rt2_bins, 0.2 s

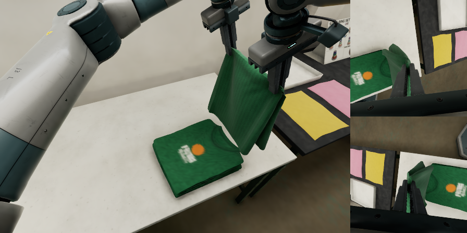R 509 -278 441, 15 -38 -91, -33 85 -41, 8. L 714 -198 443, 15 -38 -91, 33 -85 41, 8. Base. Head 0 48. Camera 136 -2 738, 67 0 -75, 0 -100 0

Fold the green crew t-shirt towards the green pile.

0 128 128 128 128 128 128 241 128 128 128 128 128 128 242 128 128 128 128 128
